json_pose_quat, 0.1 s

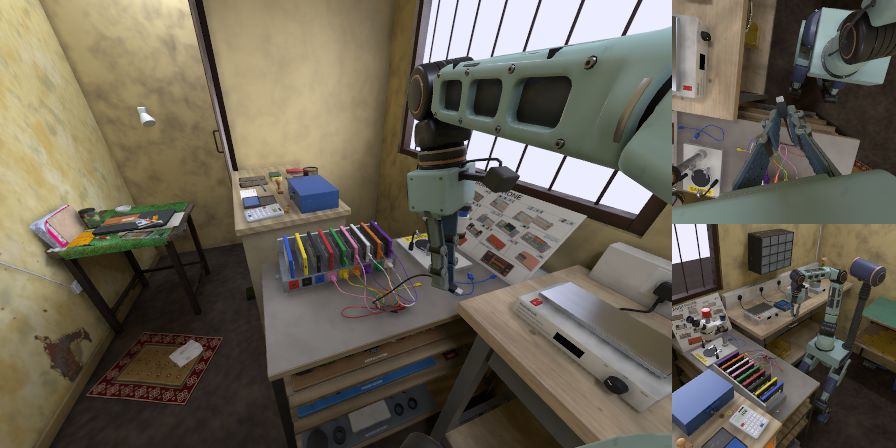R 230 -161 1133, -21 -10 -97, -41 91 -1, 15. Base. Camera 7 106 1391, 83 -27 -48, -31 -95 0
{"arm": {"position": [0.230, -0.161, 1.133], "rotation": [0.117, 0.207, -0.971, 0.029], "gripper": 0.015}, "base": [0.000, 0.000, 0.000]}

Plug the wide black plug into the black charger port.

{"arm": {"position": [0.241, -0.159, 1.154], "rotation": [0.101, 0.212, -0.971, 0.054], "gripper": 0.000}}
